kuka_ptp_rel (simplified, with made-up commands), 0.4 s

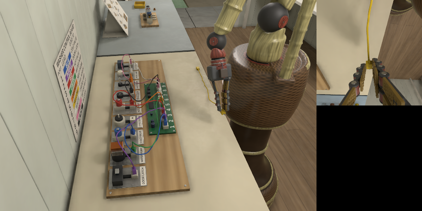R joints -36 -27 76 106 61 32 -132, 225 303 94, -18 45 -88, -92 -39 0, 16. Torso joints 292. Base. Camera 358 1230 807, 12 -78 -62, -99 -15 -1

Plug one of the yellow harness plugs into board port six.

PTP_REL {A1 -1.64, A2 8.58, A3 -17.04, A4 6.34, A5 -37.31, A6 -2.57, A7 22.44}
GRIP(0.0)
